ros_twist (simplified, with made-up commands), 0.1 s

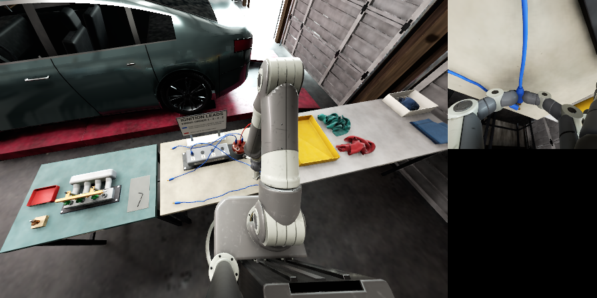R 388 -104 765, -10 -35 -93, 80 -58 13, 5, tips 0 -19 157, 30 127 155, 0 9 160, -30 125 157. Base. Camera 9 154 1653, 54 -2 -84, -3 -100 0

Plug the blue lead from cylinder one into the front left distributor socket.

twist: {linear: {x: 0.033, y: 0.022, z: 0.060}, angular: {x: -0.51, y: -0.26, z: -0.28}}
gripper: {position: 0.000}
thumb: {thumb_x: 0.000, thumb_y: 0.000, thumb_z: 0.000}
index: {index_x: 0.000, index_y: 0.000, index_z: 0.000}
middle: {middle_x: 0.000, middle_y: 0.000, middle_z: 0.000}
ring: {ring_x: 0.000, ring_y: 0.000, ring_z: 0.000}
cmd_vel: {linear: {x: 0.000, y: 0.000}, angular: {z: 0.00}}
